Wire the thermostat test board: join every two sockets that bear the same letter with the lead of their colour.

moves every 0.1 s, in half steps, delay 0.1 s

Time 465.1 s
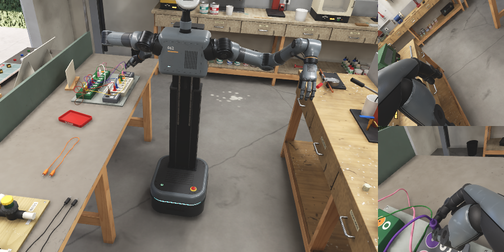C534 R393743794430568480491520598001t516535623i525560625m506545563r486543556e382665722 L650676592500600501513499599096t517513622i529394623m506393625r482393621e624676683

R493502492497500500500
R493504492497500500500
R493504492496500502500
R492504491
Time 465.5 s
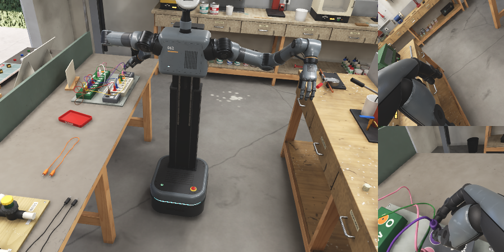C534 R392744793429567478491522597001t515535623i525559625m506545563r486543556e382664722 L650676592500600501513499599096t517513622i529394623m506393625r482393621e624676683

R490504493496500502500
R494504495
R497506498
R498508499
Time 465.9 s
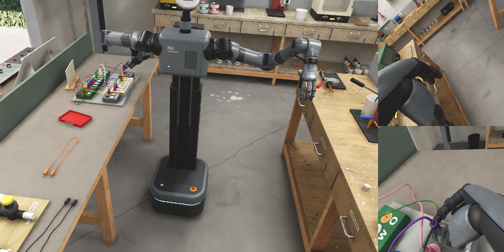C534 R390745791428566477491525596001t515535623i525559625m506545563r486543556e382664721 L650676592500600501513499599096t517513622i529394623m506393625r482393621e624676683

R500508500
R500506500
R500506500
R500506500
